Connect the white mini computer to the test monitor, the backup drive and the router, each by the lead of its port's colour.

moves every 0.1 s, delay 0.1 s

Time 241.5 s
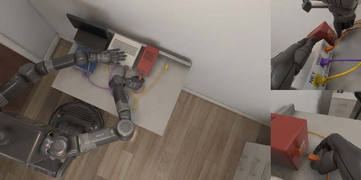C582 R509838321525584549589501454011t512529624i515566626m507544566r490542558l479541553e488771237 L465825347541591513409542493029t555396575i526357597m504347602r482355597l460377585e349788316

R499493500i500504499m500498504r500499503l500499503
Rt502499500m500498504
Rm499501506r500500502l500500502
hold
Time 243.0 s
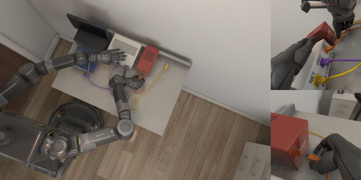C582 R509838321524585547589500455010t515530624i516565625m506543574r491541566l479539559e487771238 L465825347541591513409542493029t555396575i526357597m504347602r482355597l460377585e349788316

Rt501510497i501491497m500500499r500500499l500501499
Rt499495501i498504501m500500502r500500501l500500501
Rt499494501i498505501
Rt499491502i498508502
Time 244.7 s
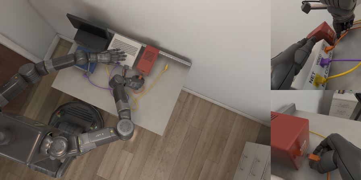C582 R509838321524585547590500456008t516530625i516561626m506543575r490541566l479539560e487771238 L465825347541591513409542493029t555396575i526357597m504347602r482355597l460377585e349788316

Rt499505500i500495500
Rt500511497i502489496m500500498r500500499l500500499
Rt501522491i504478489m500500497r500500497l501500497
Rt503531486i506471484m500500497
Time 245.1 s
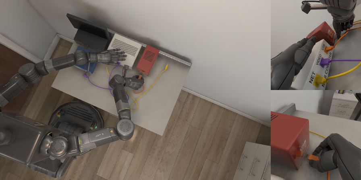C582 R509838321524585548590500456005t516531625i518558626m506543573r490541565l479539558e487771238 L465825347541591513409542493029t555396575i526357597m504347602r482355597l460377585e349788316

Rm500500497r500500497l501501497
Rt503531486i503471485m500500497r500500497
Rt503531487m500500497l500500498
Rm500500497r500500497l500500498
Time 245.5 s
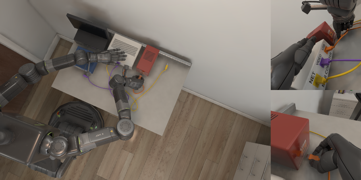C582 R509838321524585547590500456004t516532624i516558625m506544569r490541561l479540555e487771238 L465825347541591513409542493029t555396575i526357597m504347602r482355597l460377585e349788316

hold
Rm500500497r500501497l500501498
hold
Rm500500497r499501498l500501498
hold
R499499499
R499494499500501501500m500501499r500501499l500501499
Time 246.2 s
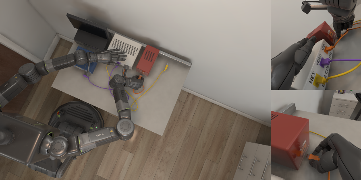C582 R509838321524585547590500456004t516532624i517558625m506544564r490542557l478541552e487771238 L465825347541591513409542493029t555396575i526357597m504347602r482355597l460377585e349788316

R499488499500501502500
R500483500501501503500t504528489i505474488m500501499r500501499
R500481500501501503500t503520493i502481492m500501499r500501499
R499482500501502502500t503515496i503486495
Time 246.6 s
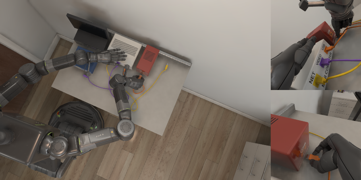C582 R510834321522585548589503454005t515532624i516558625m506545563r490543556l478542551e488769236 L465825347541591513409542493029t555396575i526357597m504347602r482355597l460377585e349788316

R499484500501502502500
R499489500
hold
hold
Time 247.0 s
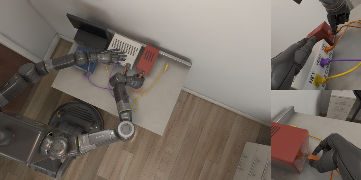C582 R510830321520585548588506453006t516532625i517558626m506546562r490543556l478542551e489768236 L465825347541591513409542493029t555396575i526357597m504347602r482355597l460377585e349788316

hold
R499498501500500498500
R500498503500501496500
R500498504
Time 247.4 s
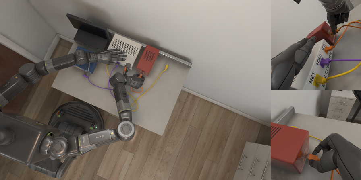C582 R510829322523585548588503453006t516532625i517558626m506546562r490543556l478542551e488768237 L465825347541591513409542493029t555396575i526357597m504347602r482355597l460377585e349788316

R500499503
R500499502501500501500
R501498503501500502500t503519493i502483493
R501498503500500499500t503522492i502480492
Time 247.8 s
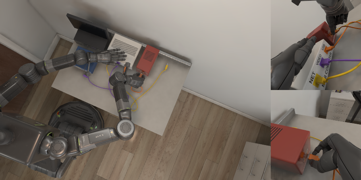C582 R510829323523585548588504452005t515532625i517558626m506546562r490543556l478542551e488768237 L464825346541590513409542493029t555396575i526357597m504347602r482355597l460377585e349788316

R499498504498501496500t504524491i503477490
Rt505527489i504474488
R499499503501501500500t506529487i506471486
Rt506530487i506470485
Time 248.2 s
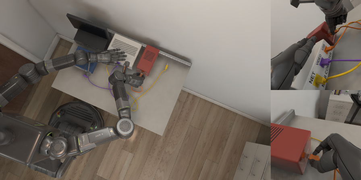C582 R510829323526585546587501451004t515533624i516558626m506545562r490543556l478542551e487768239 L464825347541591513409542493029t555396575i526357597m504347602r482355597l460377585e349788316

hold
hold
hold
R499498502499500498500
R499498502498500496500
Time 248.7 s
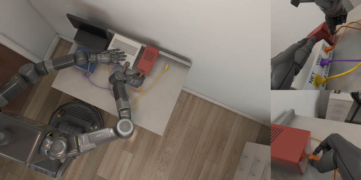C582 R511829323525585547587501451004t515533624i516558626m506545562r490543556l478542551e487768239 L464825346541590513409542493029t555396575i526357597m504347602r482355597l460377585e349788316

R499499503498500495500
hold
R500499502501500500500
R501498502502500504500
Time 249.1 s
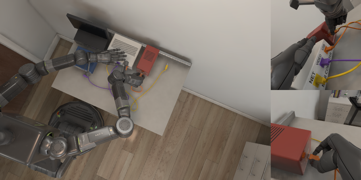C582 R510829323529584545587496451004t515533624i516558626m506545562r490543556l478542551e487769241 L464825347541590513409542493029t555396575i526357597m504347602r482355597l460377585e349788316

R501498502503500505500
R501498502502500504500
R500499502501500500500
R499499503499500497500e499496504
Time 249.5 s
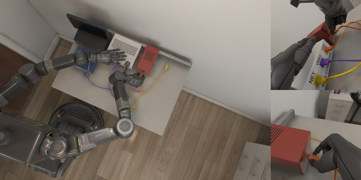C582 R511829323525585547587502450004t515533624i516558626m506545562r490543556l478542551e487768239 L465825346541591513409542493029t555396575i526357597m504347602r482355597l460377585e349788316

Re499497504
R499498503
hold
hold
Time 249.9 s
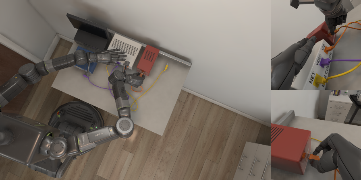C582 R511829323527585545587499450004t515533624i516558626m506545562r490543556l478542551e487768241 L464825346541591513409542493029t555396575i526357597m504347602r482355597l460377585e349788316

R500498503500498498500t507534484i507467482
R500498503500497498500t508536482i508464480
R501498503501497500500t508537481i508464479
R501498503502498503500
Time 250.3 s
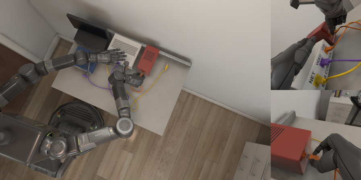C582 R511829323527585546588498452004t516533624i516558626m506545562r490543556l478542551e487768240 L464825346541590513409542493029t555396575i526357597m504347602r482355597l460377585e349788316

R501498503501498501500
R499498504500499498500
R499498504500499499500
R500498504501500502500
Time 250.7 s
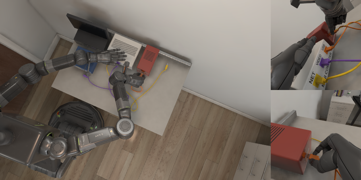C582 R511829323526585546588498453004t517534624i516558626m506545562r490543556l478542551e488767239 L465825346541591513409542493029t555396575i526357597m504347602r482355597l460377585e349788316

R500498504501500501500
hold
R499498504500499498500
hold
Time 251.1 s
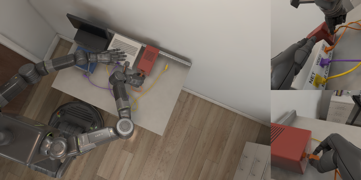C582 R511829323526585546588499453004t517534624i516558626m506545562r490543556l478542551e488767240 L464825346541590513409542493029t555396575i526357597m504347602r482355597l460377585e349788316

Rt505536482
hold
hold
R500498504501498499500
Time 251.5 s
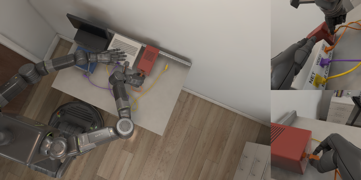C582 R511829323526585546589498454004t516534624i516558626m506545562r490543556l478542551e488767240 L464825346541590513409542493029t555396575i526357597m504347602r482355597l460377585e349788316

R500498504500496498500
R500499504499495497500
R500499504499495497500
R501499504501496500500
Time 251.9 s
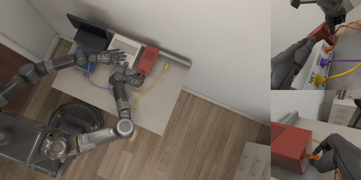C582 R511829323527585546591494458004t516534624i516559626m506545562r490543556l478542551e488767239 L464825346541590513409542493029t555396575i526357597m504347602r482355597l460377585e349788316

R502498504503497504500
R501498504502499502500
R500498505500499498500
hold
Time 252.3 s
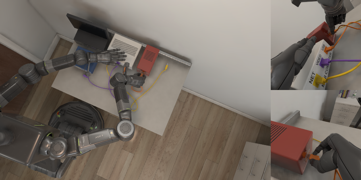C582 R512829323524585547591496460004t515534624i516559626m506545562r490543556l478542551e488767238 L464825346541590513409542493029t555396575i526357597m504347602r482355597l460377585e349788316

R500498505501499500500
hold
hold
R500499505501500500500
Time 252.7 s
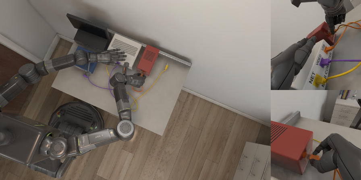C582 R512829323524585547592496460004t515534624i516559626m506545562r490543556l478542551e488767237 L464825346541590513409542493029t555396575i526357597m504347602r482355597l460377585e349788316

hold
hold
R499500504503501500500
R499500503506501500500t509536482i508463479
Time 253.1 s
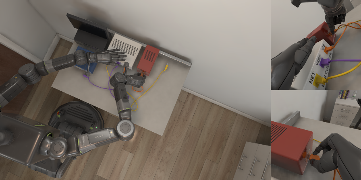C582 R512829323524584548591497459004t514534624i516559626m506545562r490543556l478542551e488767237 L464825346541590513409542493029t555396575i526357597m504347602r482355597l460377585e349788316

R499501503508502501500
R499501503508502501500
R499500504506502498500
R499499504503501496500
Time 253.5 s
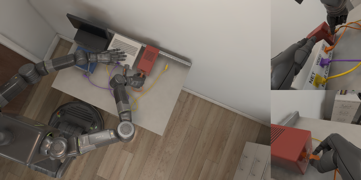C582 R512830323526580554590501457004t515534624i516558626m506545562r490543556l478542551e489768236 L464825346541590513409542493029t555396575i526357597m504347602r482355597l460377585e349788316

R499499505502500498500
R500498504503499502500
R500498504502499502500
R500498505501500499500
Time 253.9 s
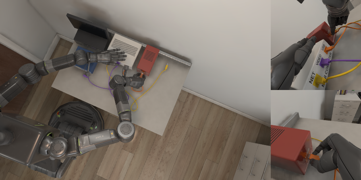C582 R512830323526579556590501457004t515534624i516558626m506545562r490543556l478542551e489768235 L464825346541590513409542493029t555396575i526357597m504347602r482355597l460377585e349788316

R499498505500500498500
hold
R500498505
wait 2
R500498505500500499500t509540478i510459474
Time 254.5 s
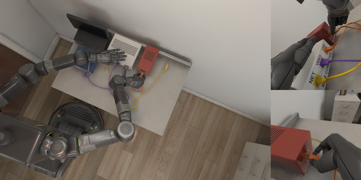C582 R512830323527579555590500456004t515534624i516559626m506545562r490543556l478542551e488769236 L464825346541590513409542493029t555396575i526357597m504347602r482355597l460377585e349788316

R500498506500501498500t509541477i510458473
R500498506501502500500
R501498507502502502500
R501498507501501501500
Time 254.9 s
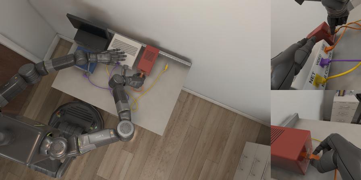C582 R511830324528579554589500454003t515535623i516559626m506545562r490543556l478542551e488769237 L464825346541590513409542493029t555396575i526357597m504347602r482355597l460377585e349788316

R501498507500501498500
hold
R501498507501500500500
Rt511538479i511456472
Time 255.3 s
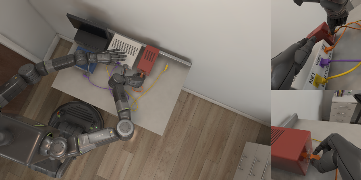C582 R511830324530579554588498453003t514535623i515560626m506545562r490543556l478542551e488769238 L464825346541590513409542493029t555396575i526357597m504347602r482355597l460377585e349788316

hold
hold
R500498507500502499500
R499498507498504498500
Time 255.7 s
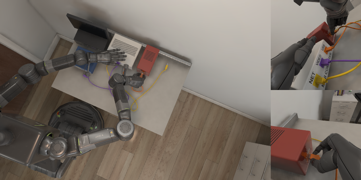C582 R512830324529579554588499453003t514535623i515560626m506545562r490543556l478542551e488769238 L464825346541590513409542493029t555396575i526357597m504347602r482355597l460377585e349788316

R499497508497504498500
R499497508497503498500
R500498507502502500500
R501500506505501501500
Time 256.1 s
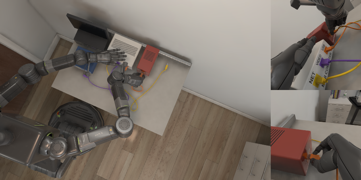C582 R511829324534581549586495448003t515535623i515560626m506545562r490543556l478542551e487769242 L464825346541590513409542493029t555396575i526357597m504347602r482355597l460377585e349788316

R501499506503499501500
R501498507498498499500
R501498507
R501499506501500500500
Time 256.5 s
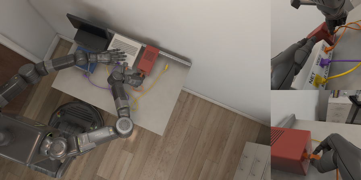C582 R511829324533581549586495449003t515535623i515560626m506545562r490543556l478542551e487769241 L464825346541590513409542493029t555396575i526357597m504347602r482355597l460377585e349788316

hold
hold
hold
R502499506503498500500
R502500506505497501500
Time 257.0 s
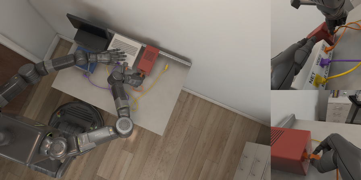C582 R511829324533580550586497449003t515535623i515560626m506545562r490543556l478542551e487769241 L464825346541590513409542493029t555396575i526357597m504347602r482355597l460377585e349788316

R502500506505497499500
R501500507503498498500
R501499508500501497500
R500498508498503498500
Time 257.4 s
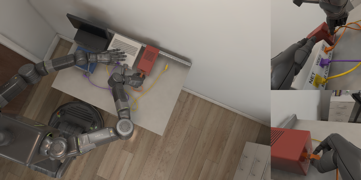C582 R511829324532578553587498451003t515535623i515560626m506545562r490543556l478542551e487770240 L464824346541590513409542493029t555396575i526357597m504347602r482355597l460377585e349788316

R501498508498502501500
R502498508499500503500t506539478i510456472
R502498507501499502500
R501499507502498499500
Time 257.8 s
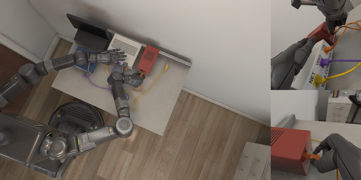C582 R511829325532580550586497449002t512537622i515561626m506545562r490543556l478542551e487769241 L464825346541590513409542493029t555396575i526357597m504347602r482355597l460377585e349788316

hold
hold
R499499504
hold
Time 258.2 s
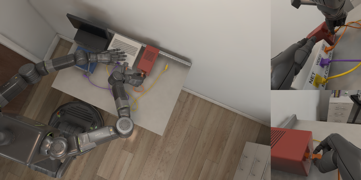C582 R512829325533579551586497450000t507540621i516563626m506545562r490543556l478542551e487770241 L465825346541590513409542493029t555396575i526357597m504347602r482355597l460377585e349788316

hold
R498499504501501499500
R497499504500503498500
R497499504499504497500t513535481i510452471
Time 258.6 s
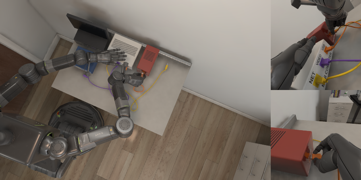C582 R512829325535579551585496448000t507540621i516563626m506545562r490543556l478542551e486770242 L465825346541591513409542493029t555396575i526357597m504347602r482355597l460377585e349788316

R497499505499505497500
R497499504499504497500
R497499504500503498500
R498499503500502498500t513531482i510449469
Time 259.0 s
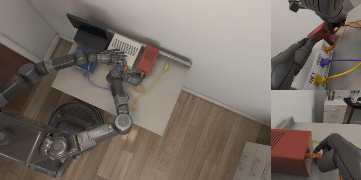C582 R511829326540578547582492443000t507543620i516565627m506545562r490543556l478542551e485771246 L464825347541591513409542493029t555396575i526357597m504347602r482355597l460377585e349788316

hold
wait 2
R498499503t513527486i509453474
Rt512524488i508456477
R497499504500500500500t512522490i508458479
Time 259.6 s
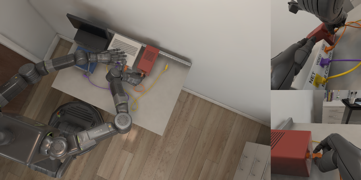C582 R511829326542578546581491442000t507543620i516565627m506545562r490543556l478542551e485771246 L464825347541591513409542493029t555396575i526357597m504347602r482355597l460377585e349788316

R496499504500501500500t511520491i507459481
R496499504501502500500t511520492i507461482
R496499504501502500500t511519492i507461483
Ri507462483
